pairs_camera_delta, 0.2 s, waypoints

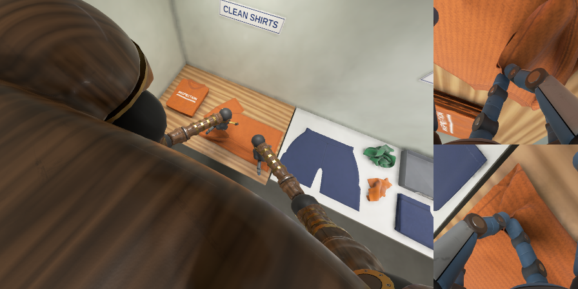R 363 117 1095, 40 49 78, -80 -23 56, 0, tips 0 -5 179, 115 0 177, 2 11 181, -120 0 176. L 18 -154 1161, -13 10 99, 56 83 -1, 0, tips 0 11 182, 115 0 177, -1 -6 182, -115 0 177. Base. Head 38 70. Camera 1936, 0 -33 -94

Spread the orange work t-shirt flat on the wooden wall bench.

R: position x=+2 y=+0 z=+0 rotation rx=-3.0 ry=+5.6 rz=-2.0 thumb thumb_x=+0 thumb_y=+26 thumb_z=-18 index index_x=+0 index_y=+0 index_z=+0 middle middle_x=-1 middle_y=-40 middle_z=-31 ring ring_x=+0 ring_y=+0 ring_z=+0 | L: position x=+2 y=-3 z=+6 rotation rx=+3.5 ry=-1.6 rz=+1.0 thumb thumb_x=+0 thumb_y=-31 thumb_z=-21 index index_x=+1 index_y=+0 index_z=+0 middle middle_x=+1 middle_y=+43 middle_z=-30 ring ring_x=+0 ring_y=+0 ring_z=+0 | base forward=+0 left=+0 turn_left=+0.0
